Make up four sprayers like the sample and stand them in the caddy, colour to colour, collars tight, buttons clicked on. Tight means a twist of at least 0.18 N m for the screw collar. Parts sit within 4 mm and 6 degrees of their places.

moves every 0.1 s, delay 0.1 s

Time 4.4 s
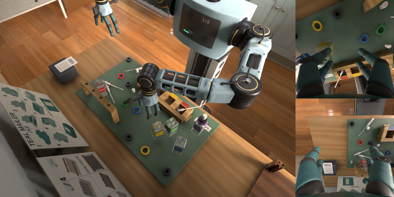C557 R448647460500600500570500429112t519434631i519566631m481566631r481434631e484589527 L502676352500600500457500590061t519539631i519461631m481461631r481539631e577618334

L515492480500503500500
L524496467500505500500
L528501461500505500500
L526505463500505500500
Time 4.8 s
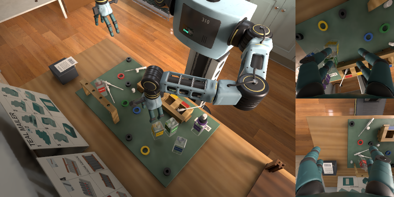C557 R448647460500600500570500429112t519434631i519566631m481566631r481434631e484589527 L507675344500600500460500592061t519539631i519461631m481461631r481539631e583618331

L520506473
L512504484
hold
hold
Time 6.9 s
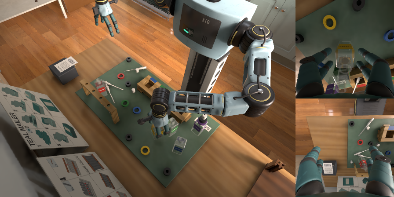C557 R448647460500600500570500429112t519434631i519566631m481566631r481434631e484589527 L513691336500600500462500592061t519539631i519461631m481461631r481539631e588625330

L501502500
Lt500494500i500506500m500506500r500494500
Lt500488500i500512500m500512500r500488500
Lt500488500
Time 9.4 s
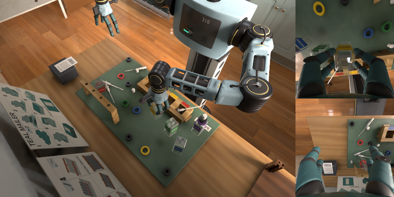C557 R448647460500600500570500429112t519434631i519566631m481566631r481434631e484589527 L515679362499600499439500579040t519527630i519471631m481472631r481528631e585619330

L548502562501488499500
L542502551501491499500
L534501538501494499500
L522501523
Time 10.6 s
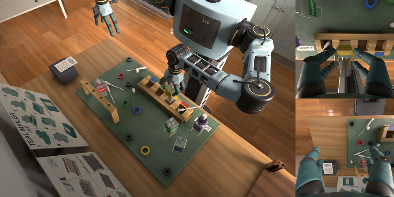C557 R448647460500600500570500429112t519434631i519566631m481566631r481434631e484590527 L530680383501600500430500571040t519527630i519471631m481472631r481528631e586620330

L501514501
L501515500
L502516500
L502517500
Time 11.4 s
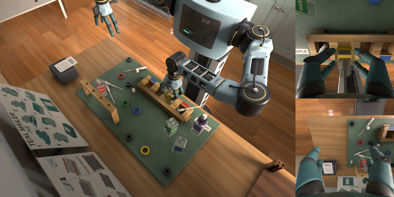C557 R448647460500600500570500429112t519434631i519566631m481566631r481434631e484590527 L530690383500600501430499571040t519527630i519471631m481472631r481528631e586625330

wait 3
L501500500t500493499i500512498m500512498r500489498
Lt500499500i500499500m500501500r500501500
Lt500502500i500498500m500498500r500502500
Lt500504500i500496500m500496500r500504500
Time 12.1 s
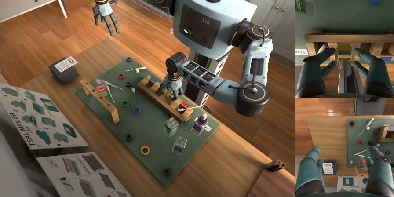C557 R448647460500600500570500429112t519434631i519566631m481566631r481434631e484590527 L530690383500600501430499571044t519529631i519469631m481470631r481530631e586625330

Lt500507500i500494500m500494500r500506500
Lt500507500m500494500r500506500
Lt500504500i500497500m500496500r500504500
hold
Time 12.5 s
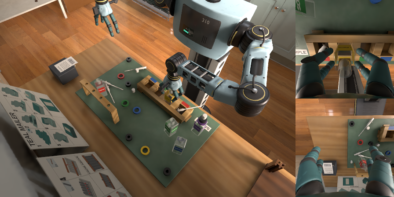C557 R448647460500600500570500429112t519434631i519566631m481566631r481434631e484590527 L530690383500600501430499571056t519536631i519464631m481464631r481536631e586625330

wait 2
L502491500
L502481500
L501465499500495500500
L501454496500488500500t500503500i500497500m500497500r500503500
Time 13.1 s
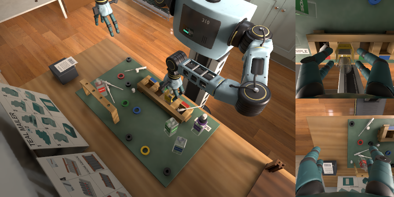C557 R448647460500600500570500429112t519434631i519566631m481566631r481434631e484590527 L530686383500600501429499571056t519536631i519464631m481464631r481536631e586623330

L500451486500477500500
L500456475500467500500i500497500
L500468463500459499500
L500480456500454499500e525489494
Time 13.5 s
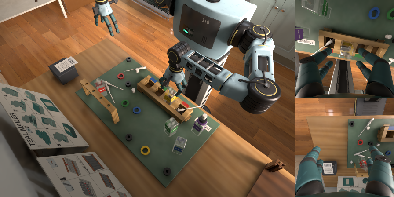C557 R448647460500600500570500429112t519434631i519566631m481566631r481434631e484590527 L530671377499600501411499546061t519539631i519462631m481462631r481538631e591617329

L500491452499452499500e524493495
L499499452499451499500e524496495
L499506451499451500500
L499510451499452500500
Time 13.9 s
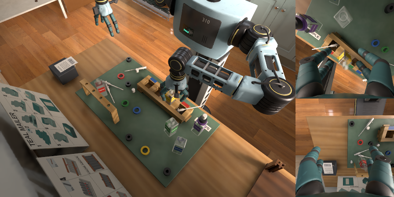C557 R448647460500600500570500429112t519434631i519566631m481566631r481434631e484589527 L530670363500600501400500501061t519539631i519461631m481462631r481538631e597616327

L500513451499455500500
L500515452499459500500
L500514458499468500500
L500512467499477500500
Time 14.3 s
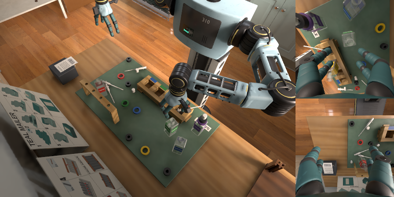C557 R448647459500600500570500429112t519434631i519566631m481566631r481434631e484589527 L529674346500600500413500450061t519539631i519461631m481462631r481538631e603618327

L500508480499487500500
L501504490
hold
hold
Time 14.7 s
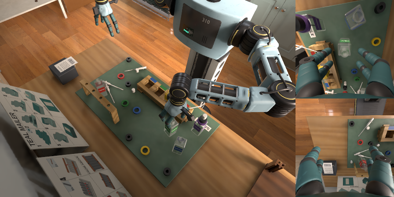C557 R448647460500600500570500429112t519434631i519566631m481566631r481434631e484589527 L529676341500600500419500441061t519539631i519461631m481462631r481538631e604619327

hold
L501513501
L501526501
L502537501500501500500
L502538500500501501500
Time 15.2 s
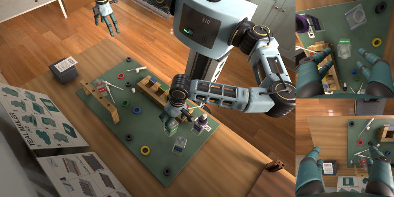C557 R448647460500600500570500429112t519434631i519566631m481566631r481434631e484589527 L529681341501600500419500441061t519539631i519461631m481462631r481538631e604621327

L502532500
L502523501
L501513501
hold
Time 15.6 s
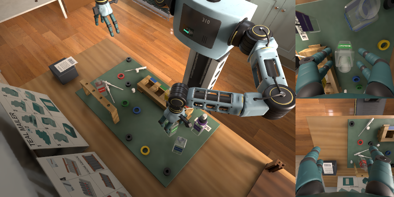C557 R448647459500600500570500429112t519434631i519566631m481566631r481434631e484589527 L529691341500600500419500442061t519539631i519461631m481462631r481538631e604624327

hold
Lt500494500i500506500m500506500r500494500
Lt500487500i500512500m500512500r500488500
Li500512500m500512500r500488500
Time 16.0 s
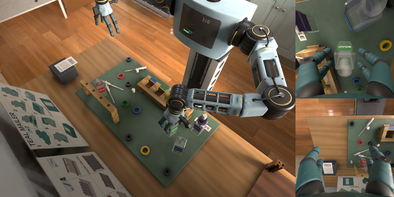C557 R448647460500600500570500429112t519434631i519566631m481566631r481434631e484589527 L529692341500600500419500442056t519536631i519463631m481464631r481536631e604625327

Lt500499500i500502500m500502500r500498500
Lt500496500i500508499m500508499r500493499
Lt500490498i500517496m500516496r500484496
Lt500484496i500524493m500524493r500476493
hold
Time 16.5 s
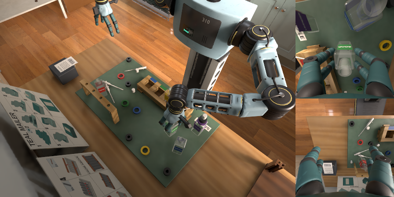C557 R448647460500600500570500429112t519434631i519566631m481566631r481434631e484589527 L529692341500600500419500442040t519528631i519471631m481472631r481528631e604625327

hold
L498492498
L494484495
L481476489500499500500
L467473487500498500500e469488503
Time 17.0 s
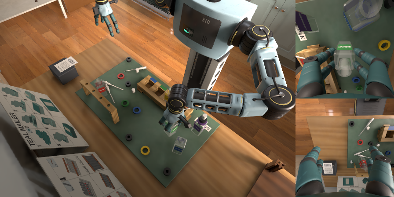C557 R448647460500600500570500429112t519434631i519566631m481566631r481434631e484589527 L528689340500600500419500442040t519528630i519471631m481472631r481528631e602623327

L456473498500497500500
L452475516500497500500
L456480540500496501500
L464485561499495501500
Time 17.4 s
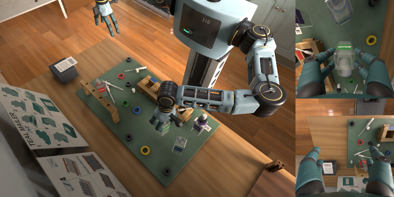C557 R448647459500600500570500429112t519434631i519566631m481566631r481434631e484589527 L514681340500600500421501439040t519528630i519471631m481472631r481528631e588620329

L475491575499494501500
L486496582500494501500
L498499584500494501500
L509501583501495500500
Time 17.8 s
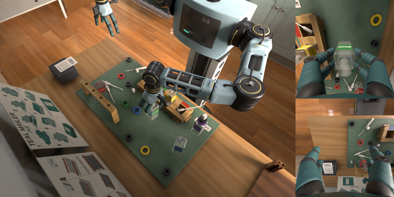C557 R448647460500600500570500429112t519434631i519566631m481566631r481434631e484589527 L506679363500600499425499434040t519528630i519471631m481472631r481528631e575620334

L520502579501495500500
L527502573501496500500
L530502558
L527501543501498500500e491499506
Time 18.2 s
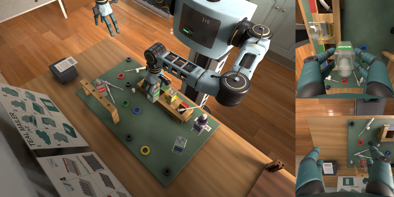C557 R448647460500600500570500429112t519434631i519566631m481566631r481434631e484589527 L511679388499600499428499430040t519528630i519471631m481472631r481528631e568621339

L519501524
L511500512
hold
hold
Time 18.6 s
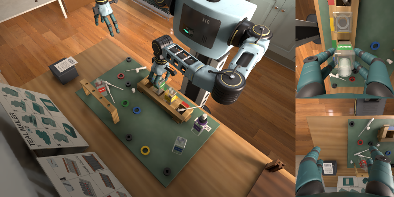C557 R448647460500600500570500429112t519434631i519566631m481566631r481434631e484589527 L516679396499600500429499429040t519528630i519471631m481472631r481528631e567620339

hold
hold
L502504500500501500500
L503508501
L503512501
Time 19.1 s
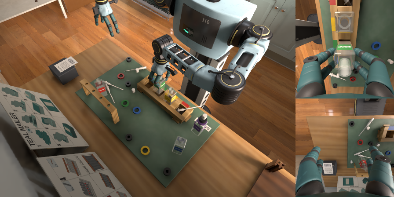C557 R448647460500600500570500429112t519434631i519566631m481566631r481434631e484589527 L516680397500600500429500430040t519528630i519471631m481472631r481528631e567621339

L502513501
L501515500
L501516500
L502517500
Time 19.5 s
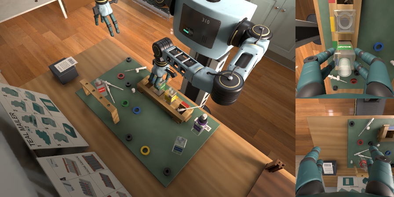C557 R448647460500600500570500429112t519434631i519566631m481566631r481434631e484589527 L517684397500600500429500430040t519528630i519471631m481472631r481528631e567623340

L502515500
L502512500
L501508500
hold
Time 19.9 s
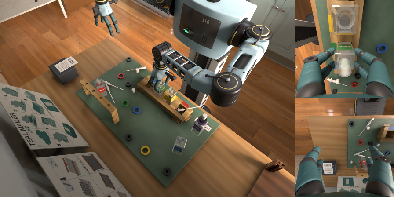C557 R448647460500600500570500429112t519434631i519566631m481566631r481434631e484589527 L517689397500600500429500430040t519528630i519471631m481472631r481528631e567625340

L501502500
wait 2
Lt500490498i500517496m500517496r500483496
Lt500497499i500506499m500506499r500494499
Lt500501500i500499500m500499500r500501500
Lt500503500i500497500m500497500r500503500
Lt500505500i500495500m500495500r500505500
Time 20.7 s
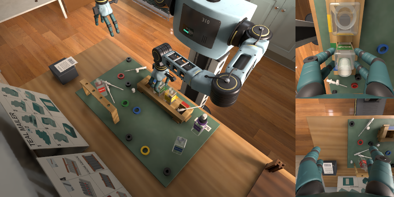C557 R448647460500600500570500429112t519434631i519566631m481566631r481434631e484589527 L517690397500600500429500430043t519529631i519470631m481470631r481530631e567625340

Lt500507500i500493500m500493500r500507500
Li500495500m500495500r500505500
Lt500503500
hold
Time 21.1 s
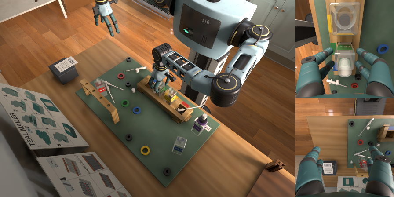C557 R448647460500600500570500429112t519434631i519566631m481566631r481434631e484589527 L517690397500600500429500430056t519536631i519464631m481464631r481536631e567626340

hold
L502490500
L502479500
L502465500
L502455499
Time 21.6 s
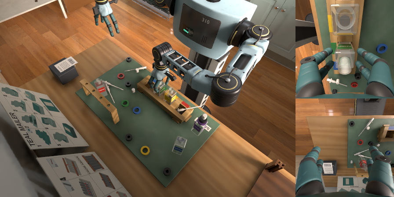C557 R448647460500600500570500429112t519434631i519566631m481566631r481434631e484589527 L517687397500600500429500430056t519536631i519464631m481464631r481536631e567623340

L503454493499499500500
L506458483499498500500t500503500i500497500m500497500r500503500
L510469465500496500500
L514479448500494500500
